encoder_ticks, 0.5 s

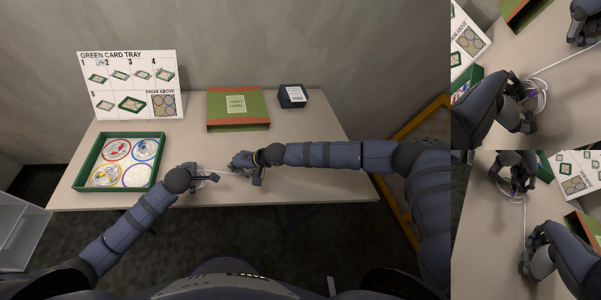R joints 67 35 -107 94 57 -25 13, 480 -57 796, 0 0 -100, 48 88 0, 3, tips 17 34 106, 18 60 108, 7 43 74, -10 40 66, -21 39 59. L joints 7 22 -39 111 -3 -78 48, 445 122 798, -5 -1 -100, -100 -6 5, 29, tips 16 -16 107, 16 -77 107, 6 -43 74, -10 -40 66, -21 -39 59. Torso joints 759. Base. Head 0 54. Camera 121 1 1461, 58 0 -81, 0 -100 0
2806,2450,826,3118,2702,1760,2195,3,17,34,106,18,60,108,7,43,74,-10,40,66,-21,39,59,2129,2302,1604,3312,2018,1160,2592,29,16,-16,107,16,-77,107,6,-43,74,-10,-40,66,-21,-39,59,759,0,0,2048,2048,2666

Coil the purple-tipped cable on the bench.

2805,2448,826,3116,2702,1759,2196,4,17,34,106,17,62,109,7,43,73,-10,40,66,-21,39,59,2118,2237,1616,3337,1914,1040,2685,31,19,-14,107,16,-77,107,6,-43,74,-10,-40,65,-21,-39,59,759,0,0,2048,2048,2666
